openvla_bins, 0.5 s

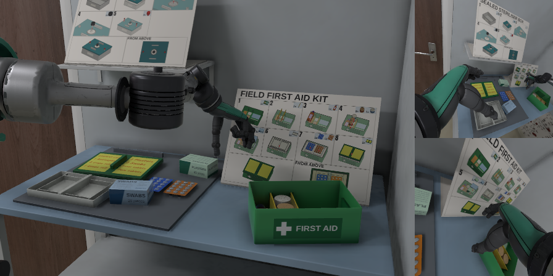R 68 25 1138, 11 97 20, 87 -20 46, 82, tips 15 -2 125, 24 95 125, 6 95 125, -10 40 66, -21 39 60. L -567 -215 1130, 81 59 -7, -33 35 -88, 96, tips 15 12 123, 21 -106 124, 4 -106 125, -13 -107 122, -28 -104 102. Base. Camera 507, -1 -96 -29

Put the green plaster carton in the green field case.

80 126 207 111 71 101 217 128 128 128 128 128 128 128 128 128 128 128 128 128 128 128 128 128 128 128 128 128 255 128 128 128 128 128 128 128 128 128 128 128 128 128 128 128 128 128 128
